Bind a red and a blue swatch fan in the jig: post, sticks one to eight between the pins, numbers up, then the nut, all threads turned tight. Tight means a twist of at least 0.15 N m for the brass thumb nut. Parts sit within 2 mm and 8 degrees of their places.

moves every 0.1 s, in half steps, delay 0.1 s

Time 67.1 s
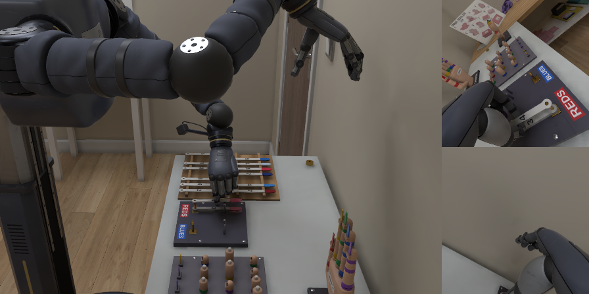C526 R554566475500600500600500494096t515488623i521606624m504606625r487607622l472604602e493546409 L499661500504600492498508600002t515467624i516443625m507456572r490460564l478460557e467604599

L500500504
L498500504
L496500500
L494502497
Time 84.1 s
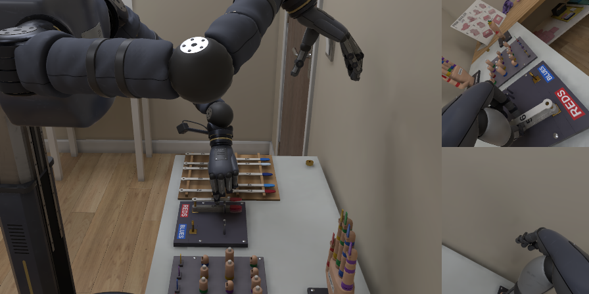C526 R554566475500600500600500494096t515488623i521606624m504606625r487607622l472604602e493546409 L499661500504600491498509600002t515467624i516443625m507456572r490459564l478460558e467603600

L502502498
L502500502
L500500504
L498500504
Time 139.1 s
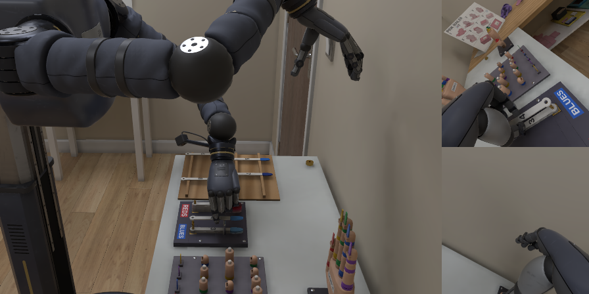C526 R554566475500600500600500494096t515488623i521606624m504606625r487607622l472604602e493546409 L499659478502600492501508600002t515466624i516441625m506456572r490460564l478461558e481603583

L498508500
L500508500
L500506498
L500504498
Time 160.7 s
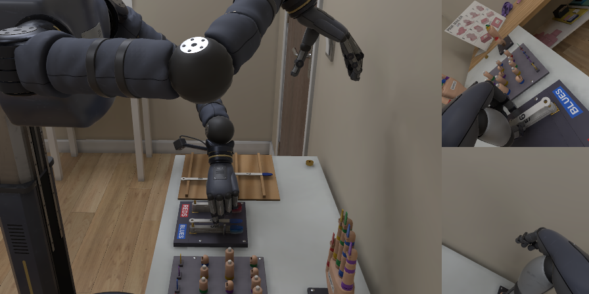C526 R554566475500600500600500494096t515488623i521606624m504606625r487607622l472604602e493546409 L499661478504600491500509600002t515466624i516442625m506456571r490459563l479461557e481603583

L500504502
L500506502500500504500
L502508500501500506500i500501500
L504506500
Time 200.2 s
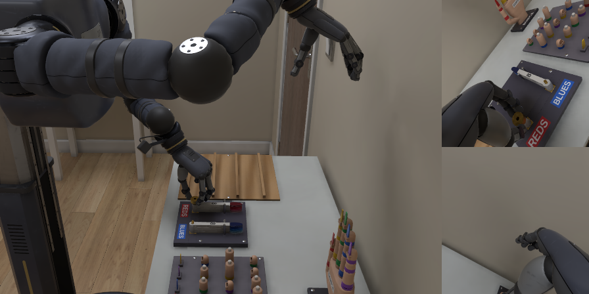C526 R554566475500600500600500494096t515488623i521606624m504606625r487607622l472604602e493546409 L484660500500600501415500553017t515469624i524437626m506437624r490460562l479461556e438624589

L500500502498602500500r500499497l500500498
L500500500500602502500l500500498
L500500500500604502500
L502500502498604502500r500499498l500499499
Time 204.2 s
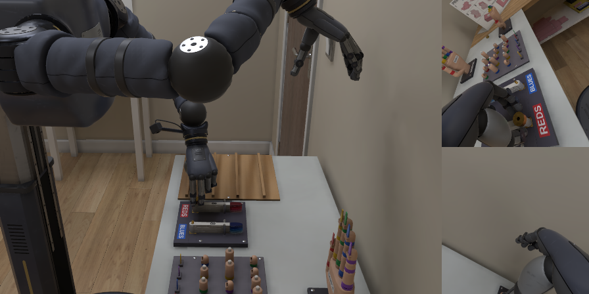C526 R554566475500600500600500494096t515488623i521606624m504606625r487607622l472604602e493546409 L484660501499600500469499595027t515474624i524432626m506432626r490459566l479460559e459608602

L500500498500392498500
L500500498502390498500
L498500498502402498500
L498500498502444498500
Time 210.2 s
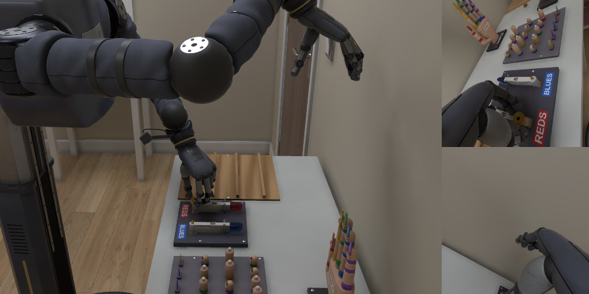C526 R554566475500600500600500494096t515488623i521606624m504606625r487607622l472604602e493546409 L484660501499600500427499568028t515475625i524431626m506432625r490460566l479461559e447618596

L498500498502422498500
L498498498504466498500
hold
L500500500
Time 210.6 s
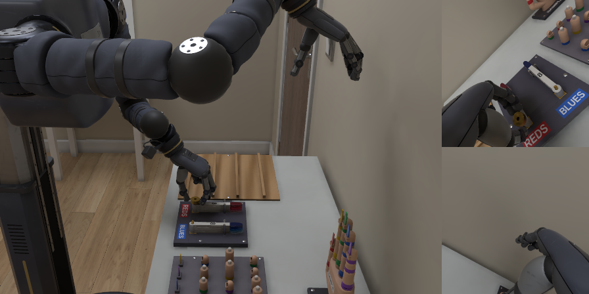C526 R554566475500600500600500494096t515488623i521606624m504606625r487607622l472604602e493546409 L484660501500600500402500519028t515475625i524431626m506432625r490460566l479461559e433628581

Lt500497499i500504499m500501500
Lt500494499i500507499m500505500
Lt499495500
Li500505500m500505500
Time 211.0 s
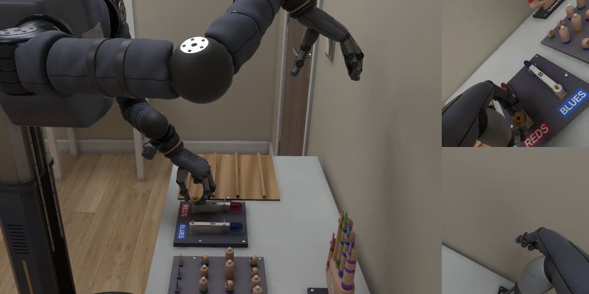C526 R554566475500600500600500494096t515488623i521606624m504606625r487607622l472604602e493546409 L484660501500600501402500519023t516472624i524435625m506433625r490460566l479461559e433629581

Lt500501500i499500500m501500500
Lt501495498i499502499m500501499r500500499
Lt501490497i499504498m500503498r500500497l501500497
Lt501488497i499506499m499505498
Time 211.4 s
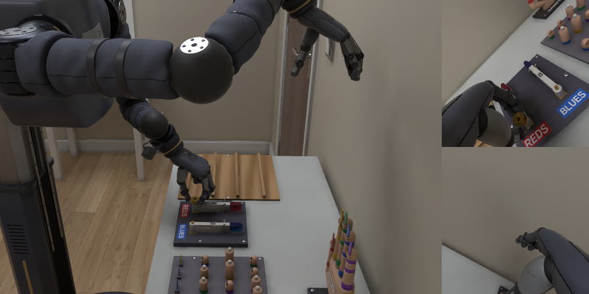C526 R554566475500600500600500494096t515488623i521606624m504606625r487607622l472604602e493546409 L484660501500600501402500519020t515471624i524437625m507436625r490460566l479461559e433629580

Li499506498r500500497
L502500500500532500500t501489497i499507498m500506498r500500497l501500497
L502500500498576500500t501488497m500507498
L502502500498600500500r500500497e583432594
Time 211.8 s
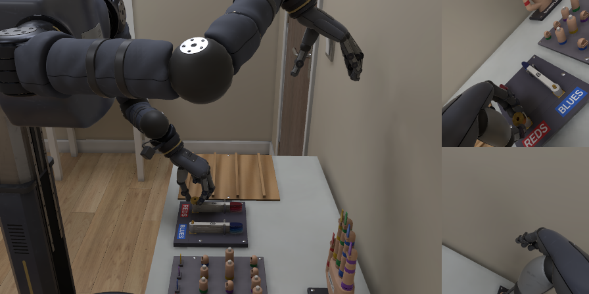C526 R554566475500600500600500494096t515488623i521606624m504606625r487607622l472604602e493546409 L484660501500600501404500528017t515469624i524438625m506437625r490460562l479461556e435627583

L502502502500606500500m500506498r500500497l500500498
L500500502500606502500t501487496
L500500500498606502500r500499497l500499498
L502500500498602502500
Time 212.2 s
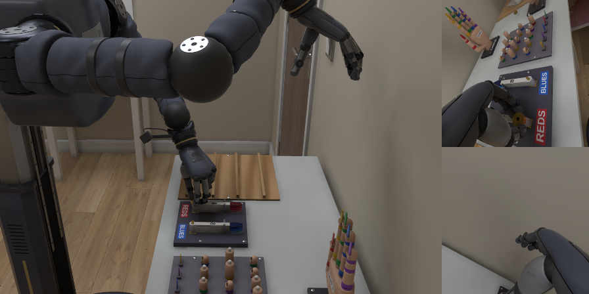C526 R554566475500600500600500494096t515488623i521606624m504606625r487607622l472604602e493546409 L484661501501600501452499588016t516469624i524438625m506438625r490460559l479461553e455612600

L502500502500598502500
L502500502500598502500
L500500500498600502500r499499499l500499499e566474455
L500500500498602502500
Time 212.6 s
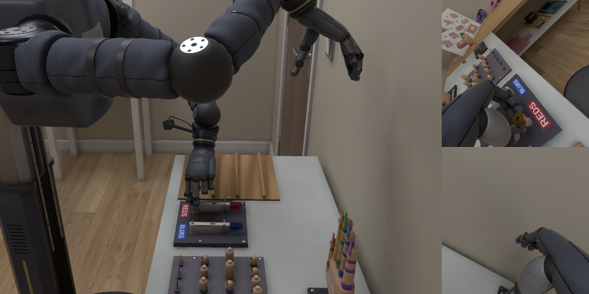C526 R554566475500600500600500494096t515488623i521606624m504606625r487607622l472604602e493546409 L485661501501600501525499597016t516469624i524438625m506437625r490459557l479460552e475598599

L500500500500604502500
L500500500500606500500t500487496r500498499l500499500
L500502500500606500500
L500500498502606500500
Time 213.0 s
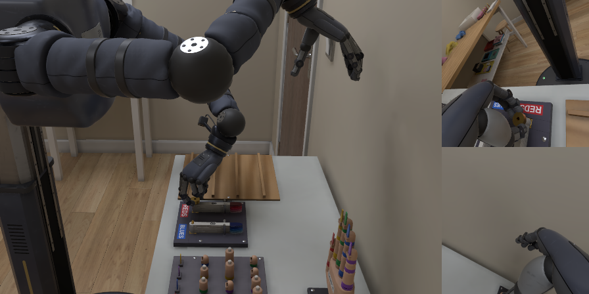C526 R554566475500600500600500494096t515488623i521606624m504606625r487607622l472604602e493546409 L485661501500600500586500550016t516469624i524438625m506437625r490458556l478459551e486596584

L500500498502604500500e540482407
L500502500500604500500
L500500500500606500500
L500500500502604500500
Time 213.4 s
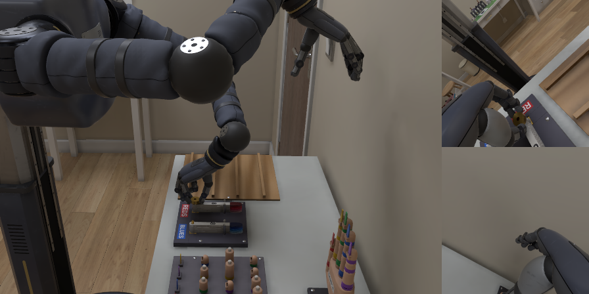C526 R554566475500600500600500494096t515488623i521606624m504606625r487607622l472604602e493546409 L485661501500600499596500473016t516469624i524438625m506437625r490457556l478458551e495593564

L500502500502604500500e517474432
L500500500500604500500t499490497i499505499m500505499
L500500500500604500500t499491498m500504499
L500502500500592500500t499495499i500503499m500502499
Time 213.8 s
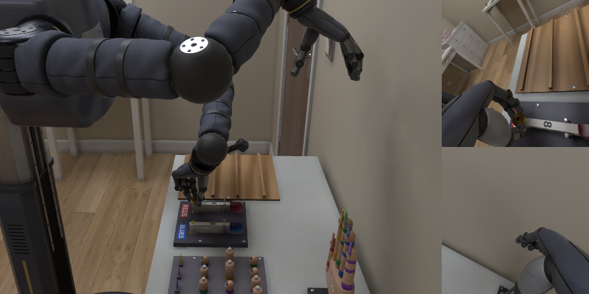C526 R554566475500600500600500494096t515488623i521606624m504606625r487607622l472604602e493546409 L485661501500600500547500412017t516469624i524438625m506437625r490457556l478458551e499587550

L500502500500570500500t500499500i500501500m500501500
L500500500500522500500t501501500i500499500m500499500e510472481
L500500500500454500500t501502500i500497500m500497500e506484499
L502500500500406500500t501503500i500496500m500497500
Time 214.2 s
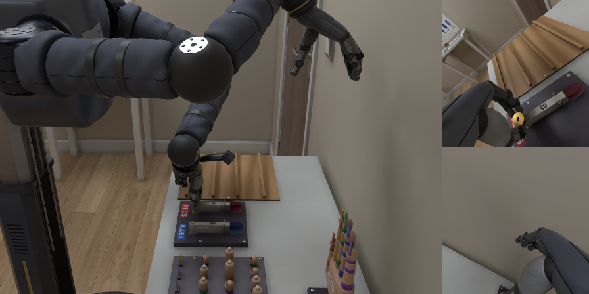C526 R554566475500600500600500494096t515488623i521606624m504606625r487607622l472604602e493546409 L484661501500600500501500400019t515471624i524437625m506436625r490457556l478458551e501582544

L500498500500392500500
L500498502500390500500t500501500m500498500e492524559
L500498500498390500500t499501500i500499500r500500503l500500503
L500498500498392500500i500499500r500502506l500501504
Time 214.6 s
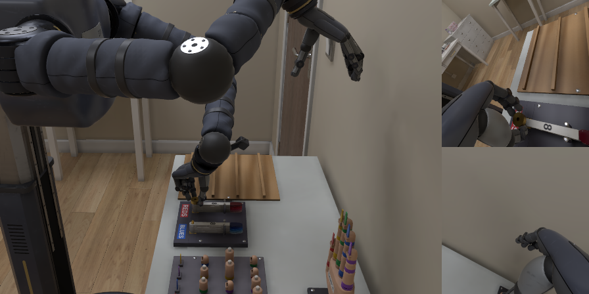C526 R554566475500600500600500494096t515488623i521606624m504606625r487607622l472604602e493546409 L485660501501600501570500429025t516473624i524433625m506433625r490457556l478458551e499586552

L498500502498392500500t499501500m500499500r500504505l501503504
L500500502498392500500r500502505l501502505
L500500502500392500500r500499503l500500503
L498500500500392500500r500499503l500500503
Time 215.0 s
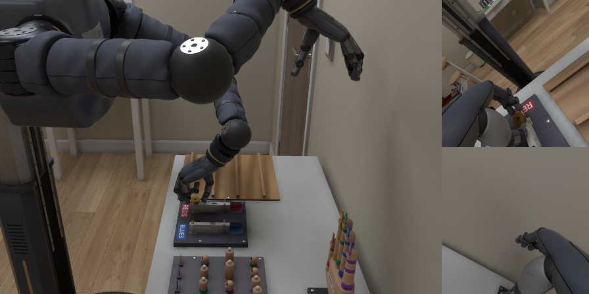C526 R554566475500600500600500494096t515488623i521606624m504606625r487607622l472604602e493546409 L485660501500600500600500504027t515474624i524432625m506432625r490460562l479461556e494591571

L498500500498392500500r500500502
L498500500498392498500
L498500500500394498500r500501501l501500501
L498498498498398498500e430524564
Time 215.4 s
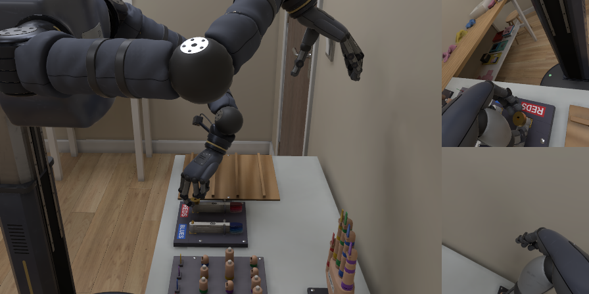C526 R554566475500600500600500494096t515488623i521606624m504606625r487607622l472604602e493546409 L485660501500600501564499577027t515474624i524432625m506432625r490459565l478461559e484594591

L496498498498400498500e402558547
L496500500498400500500e392572528
L498500500500398498500
L500500498502398498500
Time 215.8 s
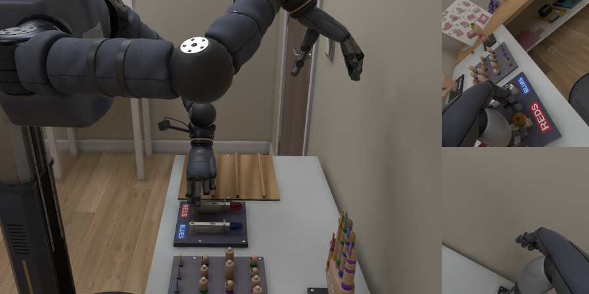C526 R554566475500600500600500494096t515488623i521606624m504606625r487607622l472604602e493546409 L484660501499600500492500600027t515474624i524432625m506432625r490460566l479461560e465604601

L500500496500394498500
L500500498500390498500
L500500498502390498500
L500500498502398498500
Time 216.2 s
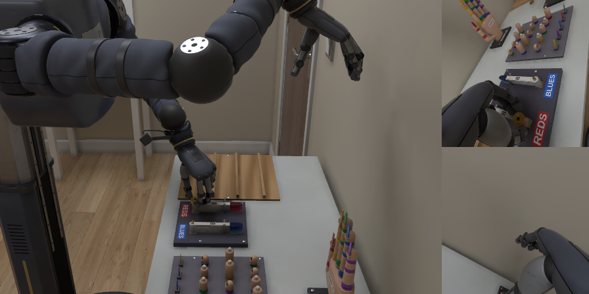C526 R554566475500600500600500494096t515488623i521606624m504606625r487607622l472604602e493546409 L485661501499600499423500564027t515474624i524432625m506432625r490460566l479461560e443620594

L498500498502436498500
L498500500504476498500
L500500500
hold
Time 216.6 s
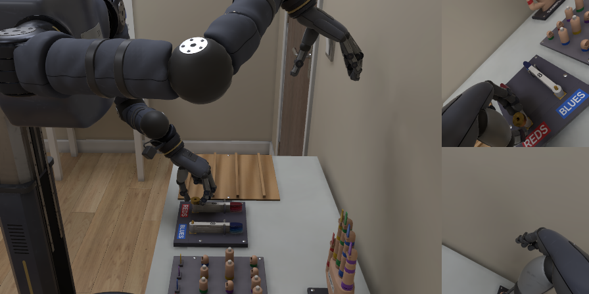C526 R554566475500600500600500494096t515488623i521606624m504606625r487607622l472604602e493546409 L484661501500600500402500519027t515474624i524432625m506432625r490460566l479461560e431629580

Lt500496500i500504500m500504500
Li500505500m500505500
Lt500496500i500505500m500505500
Lt500496500i499504500m500505500
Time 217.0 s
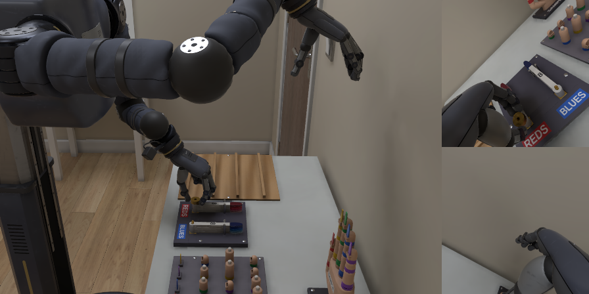C526 R554566475500600500600500494096t515488623i521606624m504606625r487607622l472604602e493546409 L484661501500600500402500519022t515472624i524435625m506435625r490460566l479461560e431629580

Lt500496499i499502499m500501499
Lt501490497i499504498m500503498r500500498l500500498
L500500500500508500500t501486495i499506497m500505497r500500497
L500500500500546500500t501487496i499506498l501500497
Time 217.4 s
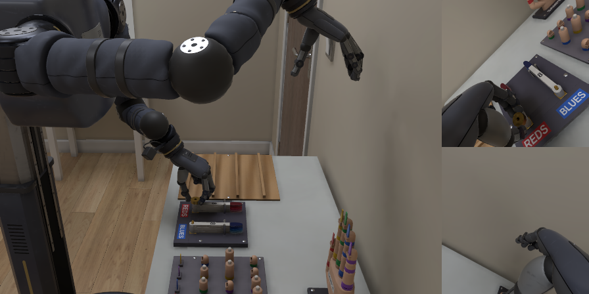C526 R554566475500600500600500494096t515488623i521606624m504606625r487607622l472604602e493546409 L484661501500600500402500519018t515470624i524437625m506437625r490460565l479461559e431629579

L500500500500586500500i499508498m500506498r500500497e570450587
L502500502498602500500r500500497l501500498
L502500502498606502500l500500498
L500500500500606502500r500500497l500500498
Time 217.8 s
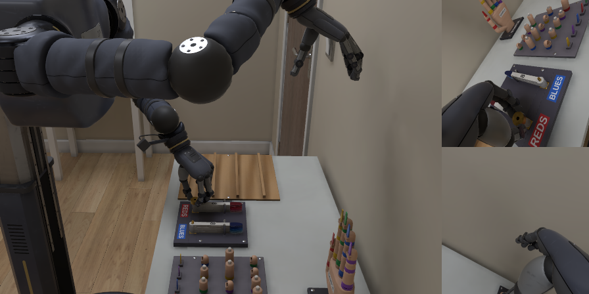C526 R554566475500600500600500494096t515488623i521606624m504606625r487607622l472604602e493546409 L484661501501600501425500567016t515469624i524437625m506438624r490460562l479461556e444620594

L500500500500606502500
L500500500498604502500r500499497l500499498
L502500502498600502500
L502500500498602502500
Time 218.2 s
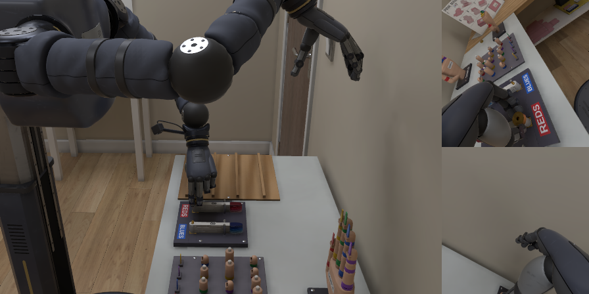C526 R554566475500600500600500493096t515488623i521606624m504606625r487607622l472604602e493546409 L484661501500600501496499600017t515469624i524437625m506438624r490460559l479460554e466604601

L500500500498606502500r499499499l500499498
L500498500500606500500
L500500498500606500500
L500500498500606502500r500499499
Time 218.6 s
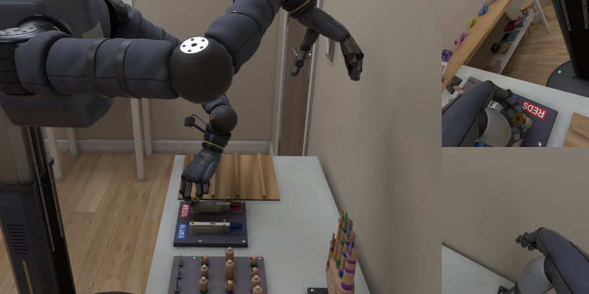C526 R554566475500600500600500494096t515488623i521606624m504606625r487607622l472604602e493546409 L485661501501600500568499574017t516469624i524437625m506438624r490459557l478459552e482597590

L500498500502606502500
L500500500502606500500
L500500498500606500500
L500500498500604500500
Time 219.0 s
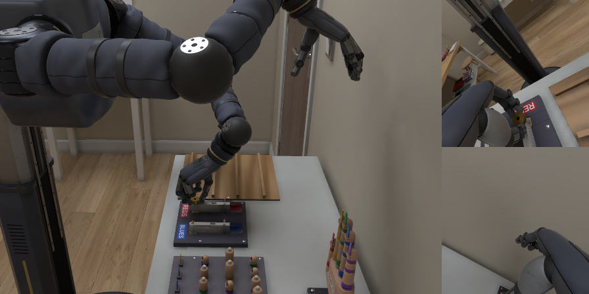C526 R554566475500600500600500494096t515488623i521606624m504606625r487607622l472604602e493546409 L485661501500600500600500502017t516469624i524437625m506438624r490458556l478459551e492595571

L500500500500604500500e524476423
L500500500500606498500
L500500498500604498500t499492498i499505498m500502499r500499499e517470436
L500500498502604500500t499491497i499506498m500503499e521452437
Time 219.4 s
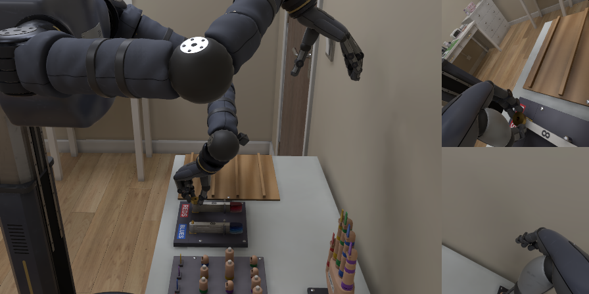C526 R554566475500600500600500494096t515488623i521606624m504606625r487607622l472604602e493546409 L485661501500600499571500429017t515469624i524437625m506438624r490458556l478459551e497591554

L500500500502602500500t500492498i499505499
L500500500500582500500t500497500i500502500m500501500
L500500500500550500500t501500500i500499500m500499500r500501500
L500500500500490500500t501502500i500498500m500498500e502498500
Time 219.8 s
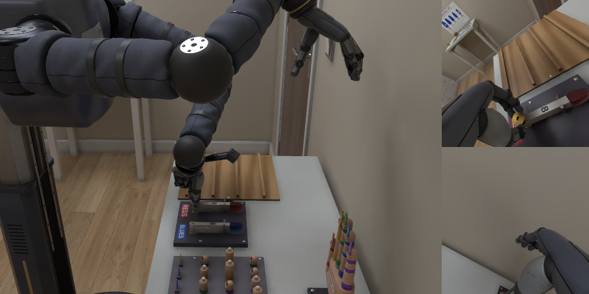C526 R554566475500600500600500494096t515488623i521606624m504606625r487607622l472604602e493546409 L485661500500600500505500400018t515470624i524437625m506438625r490457556l478459551e500583544

L500498500500430500500t500503500i500497500m500497500e496514521
L502498500500402500500i500497500m500497500
L500498502500398500500
L498498502498398500500
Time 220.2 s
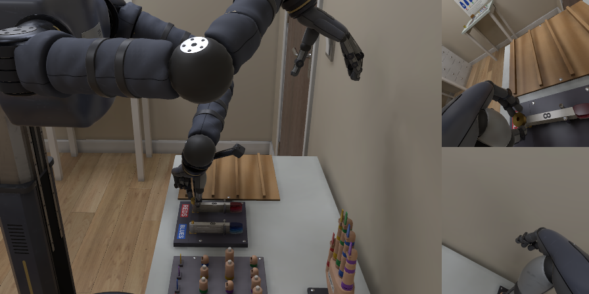C526 R554566475500600500600500494096t515488623i521606624m504606625r487607622l472604602e493546409 L485661500501600500541500409024t515473624i524434625m506434625r490458556l478459551e500585547

L500498500498398500500m500499500r500500501l500500501
L500500500500398500500t500501500r500502503l500501503e486516572
L500500502500398500500m500499500r500501506
L500500502498398500500t500501500i500499500m500499500r500501504l501502506
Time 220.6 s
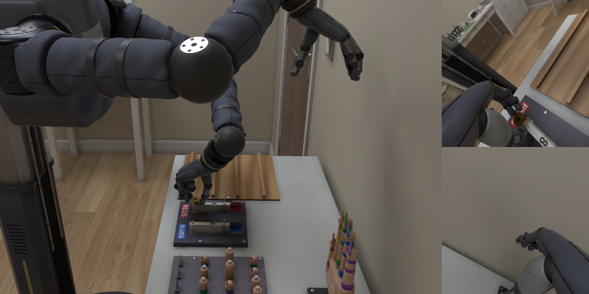C526 R554566475500600500600500494096t515488623i521606624m504606625r487607622l472604602e493546409 L485660500500600500594500465025t515473624i524432625m506433625r490459557l478459552e497590561

L498500502498398500500l500500504e468514590
L498500502500398500500r500499504l500500503
L500500500500398500500l500500502
L500500500498400498500l501501502
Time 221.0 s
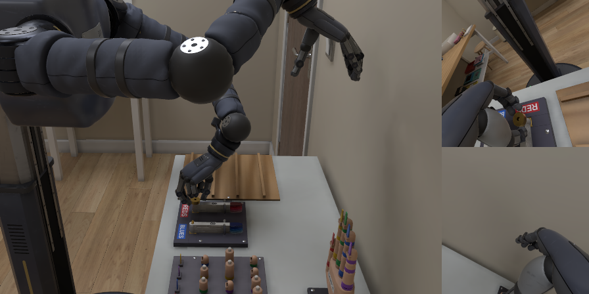C526 R554566475500600500600500494096t515488623i521606624m504606625r487607622l472604602e493546409 L485660501500600501591500541027t515474624i524432625m506432625r490460562l478460557e490593580

L498500500498400498500r500500502
L496500500498400498500r500501501
L496498498498402498500e425536552
L498498498500404500500e405562534
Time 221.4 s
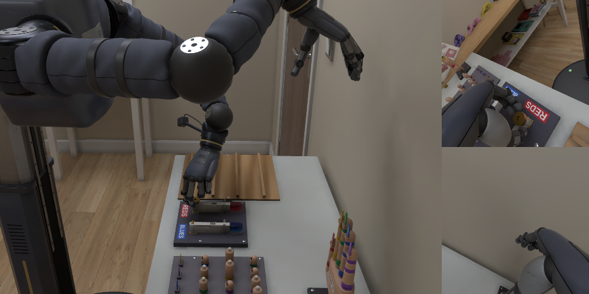C526 R554566475500600500600500494096t515488623i521606624m504606625r487607622l472604602e493546409 L485660501500600501536499593027t515474624i524432625m506432625r490459566l479461559e478595597

L498502500500402500500
L498504498500400498500
L498502498500400498500
L500500498500428498500
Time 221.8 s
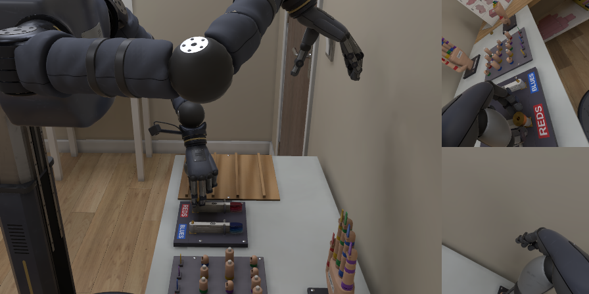C526 R554566475500600500600500494096t515488623i521606624m504606625r487607622l472604602e493546409 L484661501499600500463500593027t515474624i524432625m506432625r490460566l479461559e458609601

L500500498502470496500
L500500500502494498500
hold
L500500500t500499500i500502500m500501500
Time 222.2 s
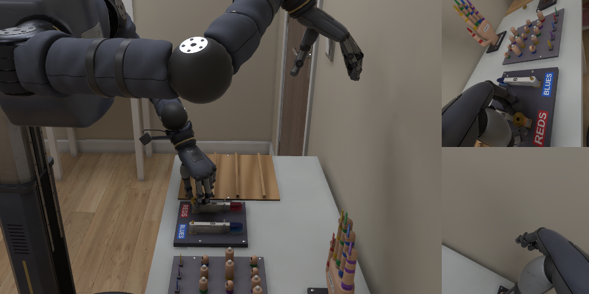C526 R554566475500600500600500494096t515488623i521606624m504606625r487607622l472604602e493546409 L485661501500600500435500576027t515474624i524432625m506432625r490460566l479461559e449616598

Lt500496500i500505500m500504500
hold
Lt500496500i500505500m500504500
Lt500496500i500505500m500504500
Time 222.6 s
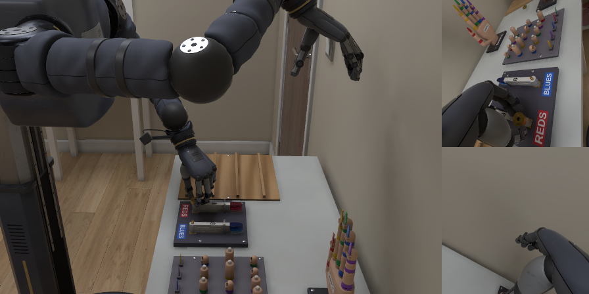C526 R554566475500600500600500494096t515488623i521606624m504606625r487607622l472604602e493546409 L485661501500600500436500576021t515471624i524435625m506435625r490460566l479461559e449616598

Lt500498500i499502500m500501500
Lt501492498i499504499m500502499r500500498l500500499
Lt501487496i498506498m500504498r500500497l500500497
L500500500500502500500t501487496l501500497
L500502498502532500500t501486496i499509497m499506498r500500497
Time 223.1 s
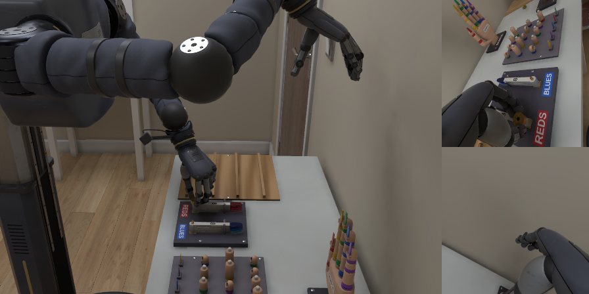C526 R554566475500600500600500494096t515488623i521606624m504606625r487607622l472604602e493546409 L485661501500600500436500577017t515469624i524436626m506437625r490460563l479461557e449616598

L500502498502576500500t501490497i499508497m500505498r500500497l501499498
L500502502500598500500i499508498m500505499l500500498
L502502502500600502500t501488497r500500497l500500498
L502502500500598502500t501486496i499508498m500505498l500500498e582450481
